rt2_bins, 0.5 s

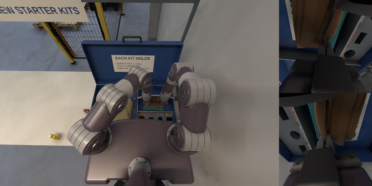R 362 -192 854, -9 0 -100, 100 2 -9, 11. L 367 -58 853, -8 -1 -100, -100 -1 8, 8. Base. Head 0 62. Camera 6 -1 1749, 47 0 -88, 0 -100 0

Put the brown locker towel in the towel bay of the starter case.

0 125 128 128 127 134 127 194 125 128 129 129 134 128 199 128 128 128 128 128
